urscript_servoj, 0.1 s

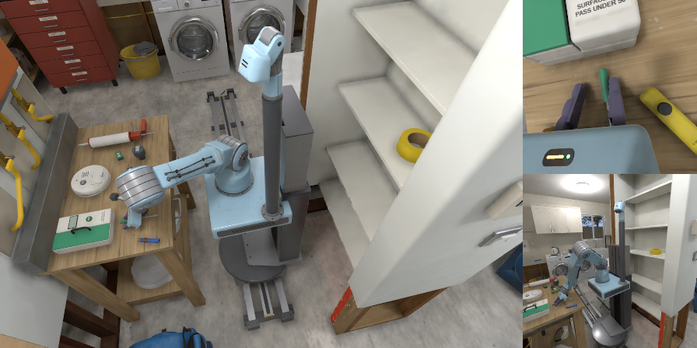R joints -47 58 -44 141 148 63 31, 513 60 15, 72 0 -69, 0 -100 -1, 36. Torso joints 567. Camera 87 787 1074, -11 -61 -79, -98 22 -3
servoj([-0.8206, 1.0038, -0.7625, 2.4537, 2.5830, 1.1056, 0.5400])
rq_move(128)
set_torso([0.567])

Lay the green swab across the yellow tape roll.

rq_move(223)
